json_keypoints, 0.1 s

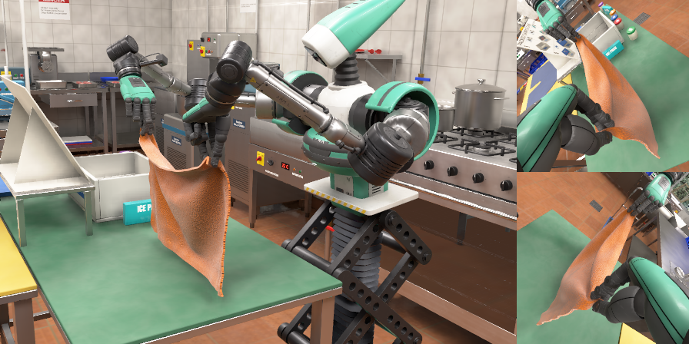R 546 -186 306, 0 0 -100, -2 100 0, 0, tips 15 37 125, 25 49 125, 7 51 125, -10 43 56, -22 42 51. L 544 175 306, 0 0 -100, -1 100 0, 1, tips 12 -34 125, 24 -49 125, 6 -52 126, -10 -43 56, -22 -42 51. Base. Camera 1044 1118 548, -53 -82 -24, -84 54 3
{"right": {"points": [546.0, -186.0, 425.8, 545.9, -196.2, 305.8, 545.6, -176.2, 305.8], "thumb": [14.6, 37.1, 125.5], "index": [25.4, 48.8, 125.3], "middle": [7.0, 50.8, 125.5], "ring": [-9.9, 43.0, 55.8], "little": [-22.1, 42.0, 50.7]}, "left": {"points": [544.6, 174.1, 426.4, 544.0, 185.1, 306.4, 544.4, 164.1, 306.3], "thumb": [11.8, -34.4, 124.8], "index": [23.8, -48.9, 125.3], "middle": [5.9, -51.9, 125.7], "ring": [-10.2, -43.4, 55.8], "little": [-22.0, -41.9, 50.7]}, "base": [0.0, 0.0, 0.000]}

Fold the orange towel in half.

{"right": {"points": [545.7, -186.0, 425.8, 545.6, -196.3, 305.9, 545.2, -176.3, 305.8], "thumb": [19.6, 75.5, 106.2], "index": [18.0, 32.3, 117.4], "middle": [4.6, 35.1, 116.1], "ring": [-10.0, 43.3, 55.8], "little": [-21.7, 41.9, 51.0]}, "left": {"points": [544.0, 173.8, 426.9, 543.4, 184.3, 307.0, 543.7, 164.3, 306.9], "thumb": [19.1, -71.6, 106.8], "index": [17.9, -31.1, 116.4], "middle": [4.7, -34.2, 115.3], "ring": [-10.3, -43.7, 55.6], "little": [-21.6, -41.9, 50.7]}}
